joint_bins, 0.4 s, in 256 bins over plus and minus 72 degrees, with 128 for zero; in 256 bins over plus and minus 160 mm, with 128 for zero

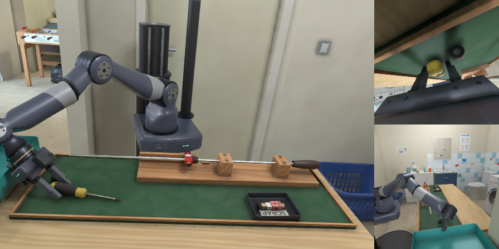R joints 56 70 38 37 98 55, 486 -384 804, 28 65 -70, -92 40 1, 46. Torso joints 387. Base. Camera 1200 -274 1332, -86 30 -42, 29 95 8

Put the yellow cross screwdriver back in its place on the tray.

128 128 128 128 127 128 88 128 128 128 128
